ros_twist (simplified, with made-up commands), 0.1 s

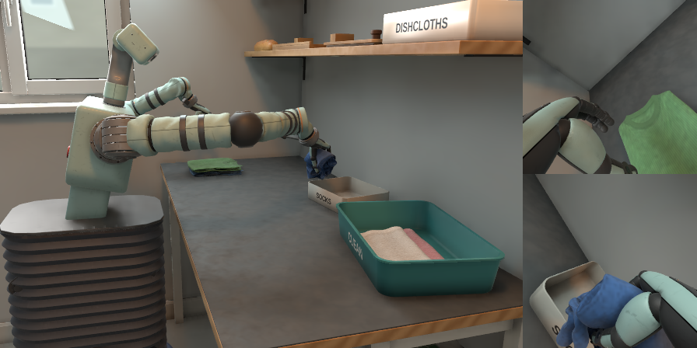R 712 -73 927, 13 4 -99, 93 33 13, 12, tips 8 17 105, 18 41 105, 3 43 106. L 423 506 982, 0 0 -100, -98 -20 0, 56, tips 12 -5 105, 18 -74 105, 4 -74 105. Base. Camera 123 -1450 1272, 26 94 -24, 96 -27 0

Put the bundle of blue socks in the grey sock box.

right_twist: {linear: {x: 0.167, y: -0.029, z: -0.041}, angular: {x: -0.02, y: -0.08, z: -0.55}}
right_gripper: {position: 0.000}
right_thumb: {thumb_x: 0.000, thumb_y: 0.000, thumb_z: 0.000}
right_index: {index_x: 0.000, index_y: 0.000, index_z: 0.000}
right_middle: {middle_x: 0.000, middle_y: 0.000, middle_z: 0.000}
left_twist: {linear: {x: 0.000, y: 0.000, z: 0.000}, angular: {x: 0.00, y: 0.00, z: 0.00}}
left_gripper: {position: 0.056}
left_thumb: {thumb_x: 0.000, thumb_y: 0.000, thumb_z: 0.000}
left_index: {index_x: 0.000, index_y: 0.000, index_z: 0.000}
left_middle: {middle_x: 0.000, middle_y: 0.000, middle_z: 0.000}
cmd_vel: {linear: {x: 0.000, y: 0.000}, angular: {z: 0.00}}
